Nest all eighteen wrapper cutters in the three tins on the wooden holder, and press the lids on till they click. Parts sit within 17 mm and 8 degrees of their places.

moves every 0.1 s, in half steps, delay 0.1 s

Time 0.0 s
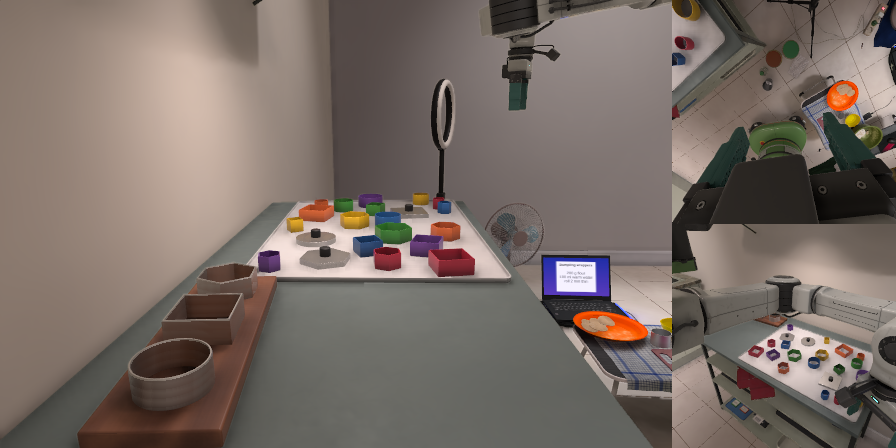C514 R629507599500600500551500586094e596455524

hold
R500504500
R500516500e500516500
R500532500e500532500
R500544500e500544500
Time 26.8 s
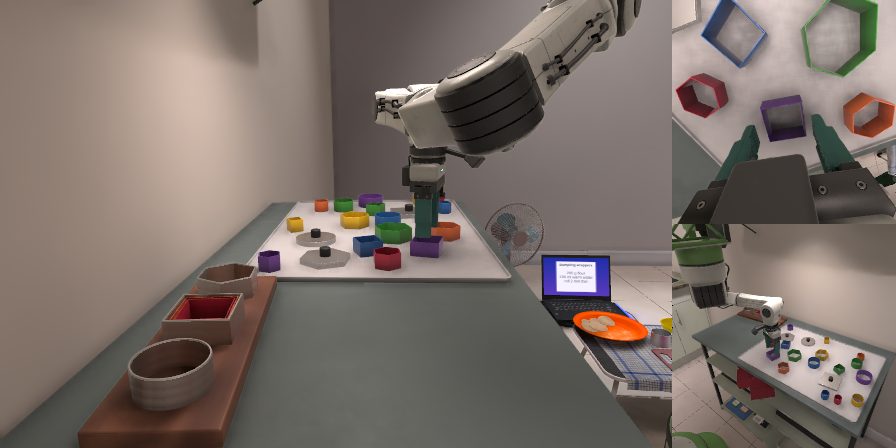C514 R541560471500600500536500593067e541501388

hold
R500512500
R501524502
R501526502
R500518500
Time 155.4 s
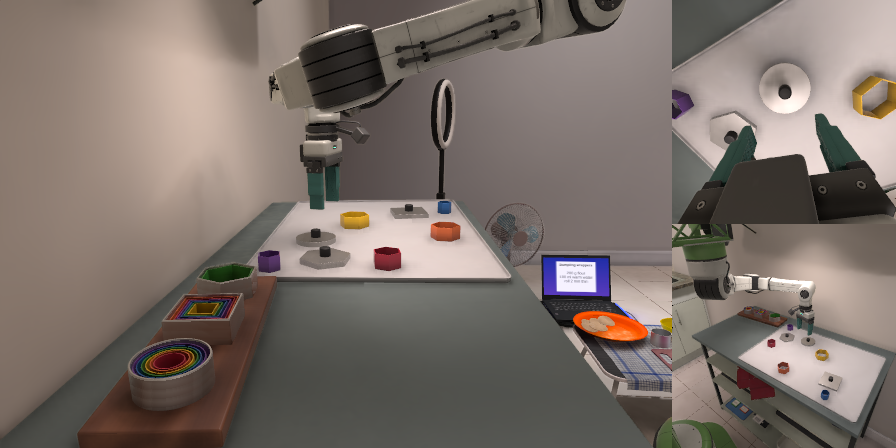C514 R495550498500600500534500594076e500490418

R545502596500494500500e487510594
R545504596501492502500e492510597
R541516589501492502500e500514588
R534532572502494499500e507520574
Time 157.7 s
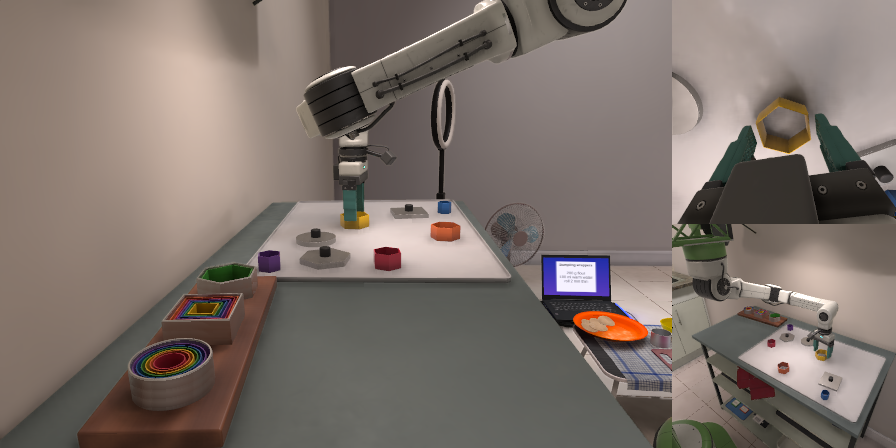C514 R508565527500600500526500597072e501499445

hold
hold
R500486500
R500462500e490476501
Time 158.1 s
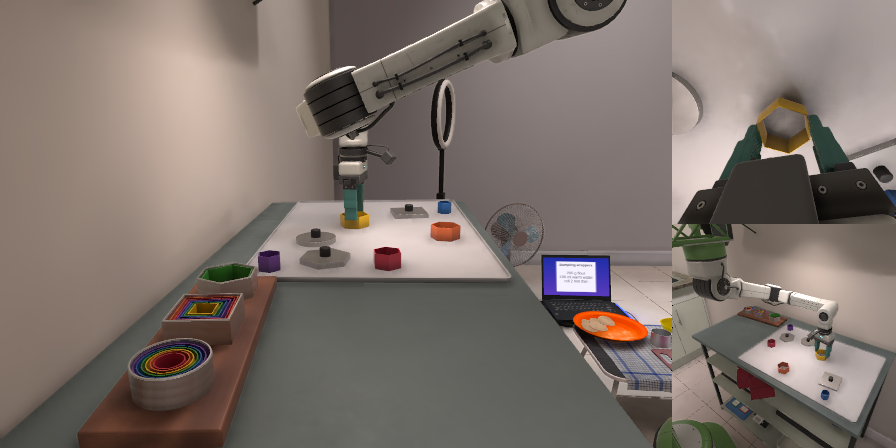C514 R508565527500600500526500597060e501499445

R498436494500502500497
R493422483
R483428459500504500500
R468450430500506500500e490470429
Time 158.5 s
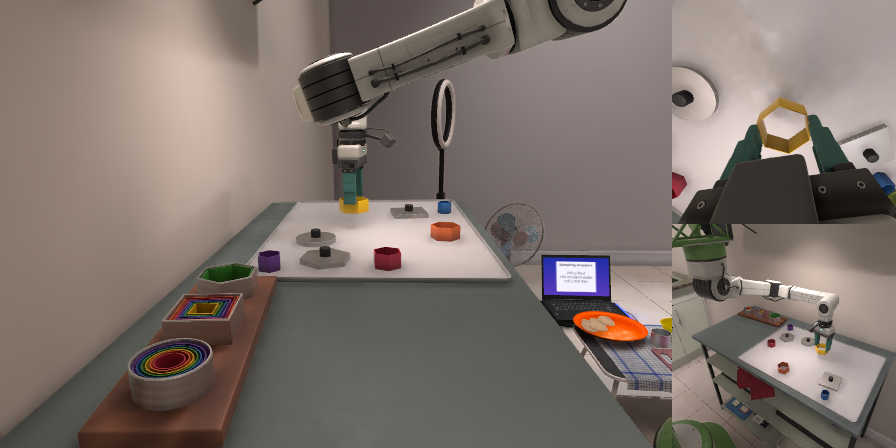C514 R507551525500600500527500596060e498491441

R456474408499506498500e497478406
R454488399499506498500e507488398
R456498398500508500500e515494399
R453500398500508500500e519492401
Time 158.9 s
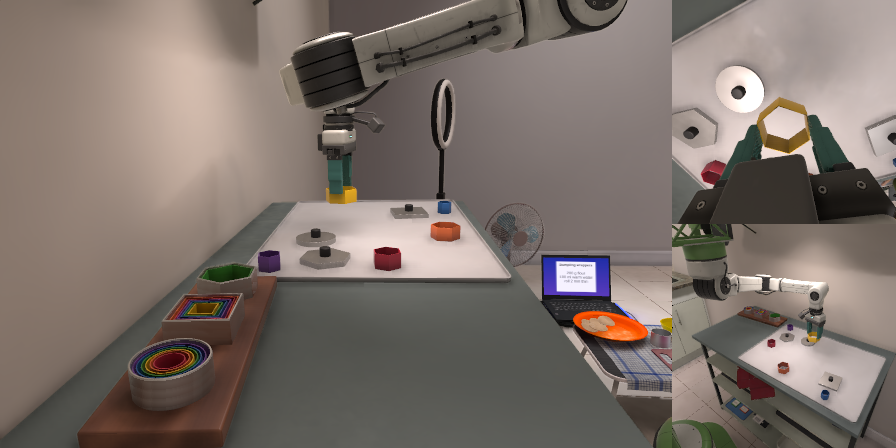C514 R498546505500600500531500595060e499488420

R453500398500506500500e524492407
R453498398500506500500e528490411
R453498398499506498500e532490416
R453500398497506500500e535490421
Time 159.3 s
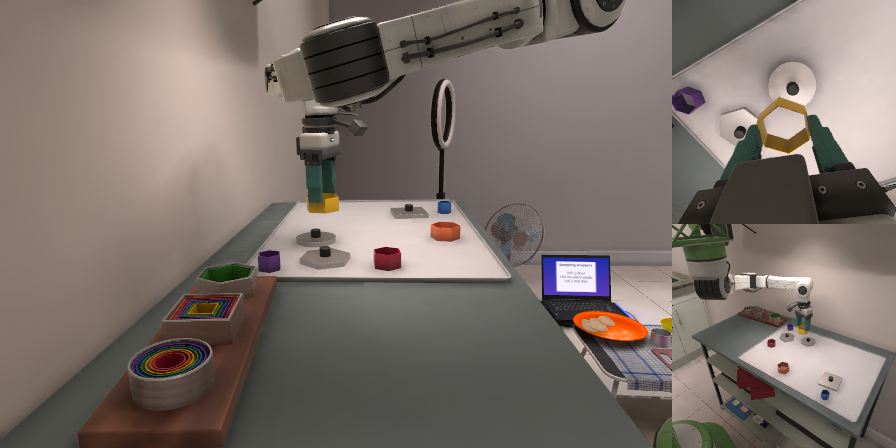C514 R488546484500600501536499593060e505486400

R454500399498508501500e537488424
R454500399500508500500e539486429
R453498398500506500500e540486436
R453498398500506500500e539486442
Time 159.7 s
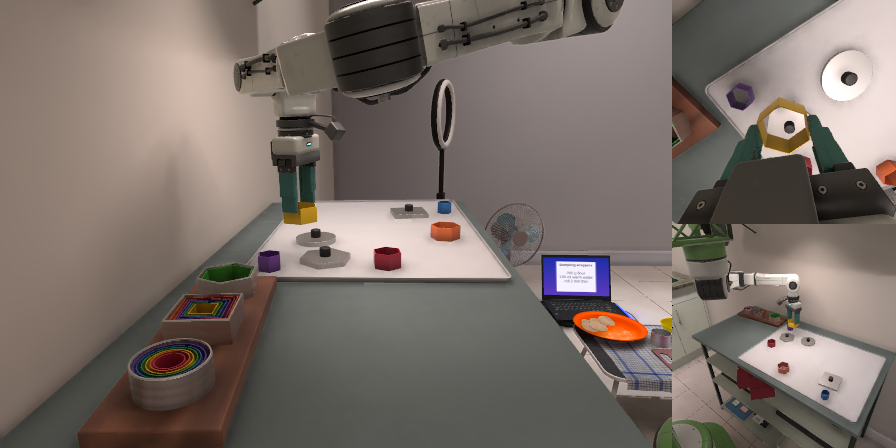C514 R478546462500600500541500591059e513484385

R454498399498506501500
R454500399498506501500
R451498399500506500500
R453500398500506500500e528488468
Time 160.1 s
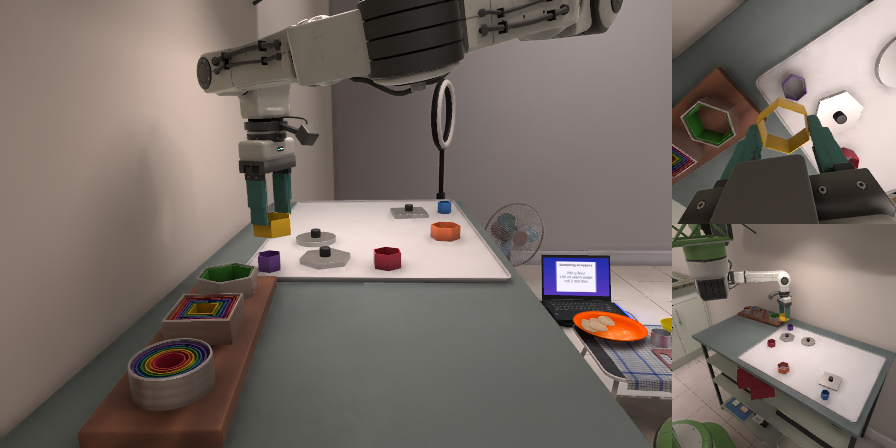C514 R468546440500600500545500589059e521482375

R456502405500506500500e523488475
R460506415498506501500e518494481
R469512434498506501500e512502489
R480518456e505504496
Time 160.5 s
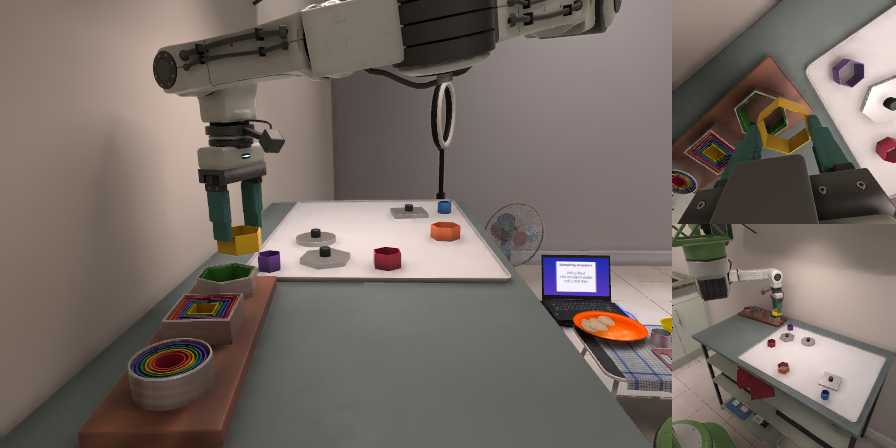C514 R459547421500600500549500587059e525481371

R490516477500502500500
hold
hold
hold
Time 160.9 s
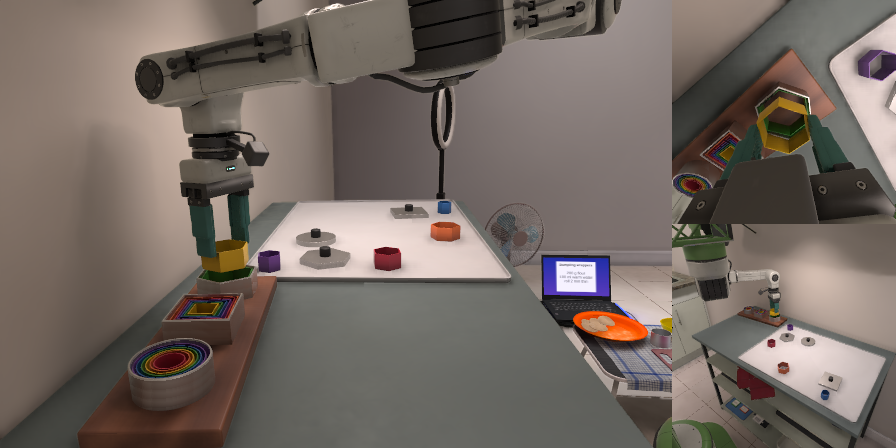C514 R457550416500600500551500586059e525482371

R500500500
R500502500
R501508502500498500500
R500516503500496500500
R500520503
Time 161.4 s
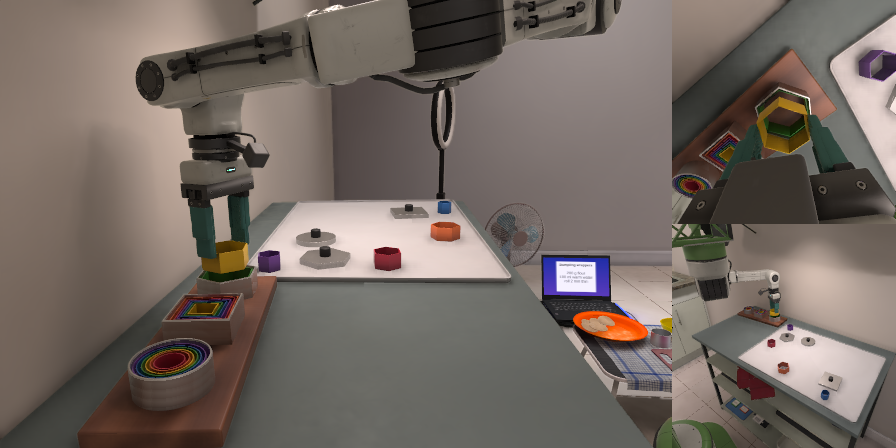C514 R457551416500600500550500587059e525483371

R500522500
R502522499
R500522500
R500518500
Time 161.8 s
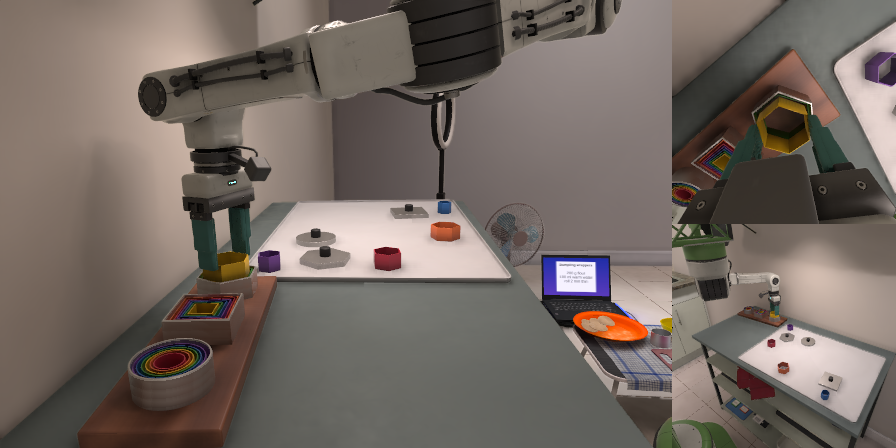C514 R457556417500600500549500587059e525486372

R500514500
hold
hold
hold
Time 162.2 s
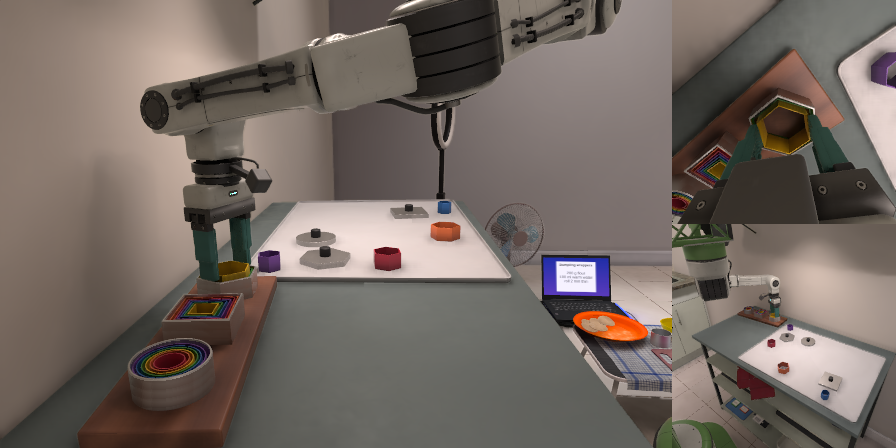C514 R457559417500600500549500587059e525487372

R500500500500500500508
hold
hold
hold
hold
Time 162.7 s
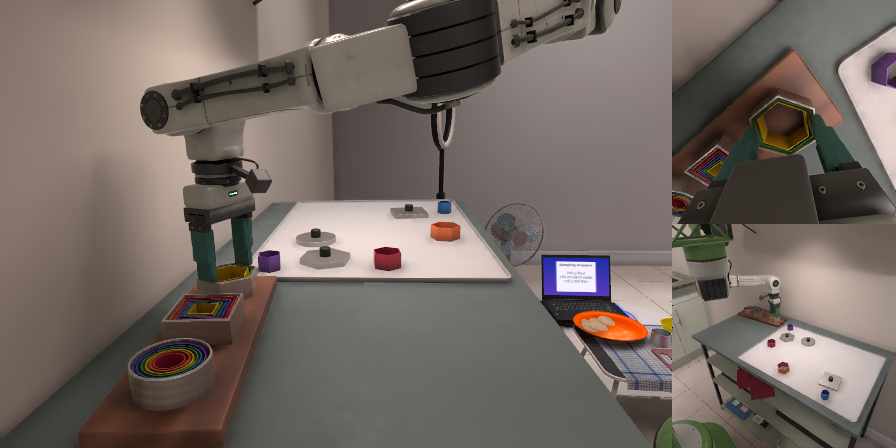C514 R457559417500600500549500587067e525487372

hold
R504486502
R508462506
R524452519
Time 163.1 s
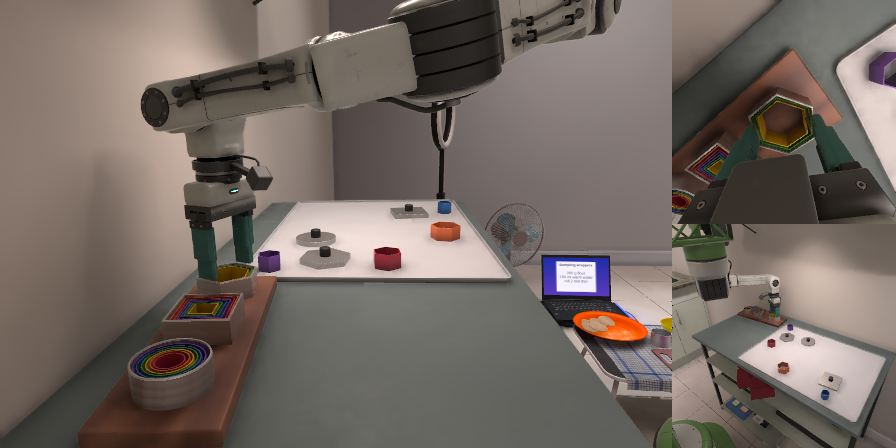C514 R457555417500600500549500587067e525485371

R547462538500498500500e511480485
R569480557500496500500e512490487
R582492566500496500500e514500488
R588498569502496499500
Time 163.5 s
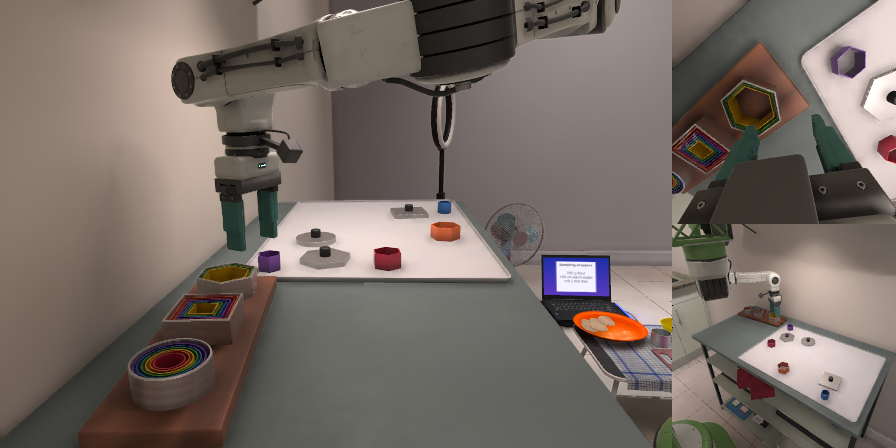C514 R471550428499600500547501588067e528483369

R588500569502494499500
R588500569499494498500
R587500572499496498500e489514512
R587500572502496499500e485514519
